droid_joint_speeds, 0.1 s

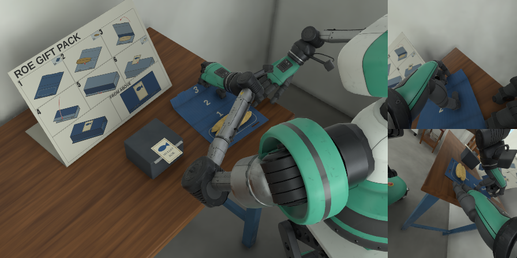R joints 82 30 -105 63 141 -54 -93, 523 -66 793, 0 15 -99, -18 97 15, 30, tips 55 104 74, 27 143 97, 5 154 101, -18 144 98, -40 123 85. L joints 42 22 -54 90 -15 -73 72, 618 110 836, 38 12 -92, -88 -27 -40, 30, tips 16 -16 107, 16 -78 108, 6 -44 74, -10 -40 66, -21 -39 59. Torso joints 259. Base. Camera -379 596 1953, 59 -25 -77, -40 -92 -1

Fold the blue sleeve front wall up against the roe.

[0.00, 0.00, 0.00, 0.01, 0.00, 0.01, 0.01, 0.84, 0.000, 0.000, 0.000, 0.000, 0.000, 0.000, 0.000, 0.000, 0.000, 0.000, 0.000, 0.000, 0.000, 0.000, 0.000, 0.06, 0.01, 0.10, 0.06, 0.18, -0.06, -0.12, 0.71, 0.002, 0.003, -0.014, 0.000, 0.000, 0.000, 0.000, 0.000, 0.000, 0.000, 0.000, 0.000, 0.000, 0.000, 0.000, 0.000, 0.000, 0.000, 0.00]
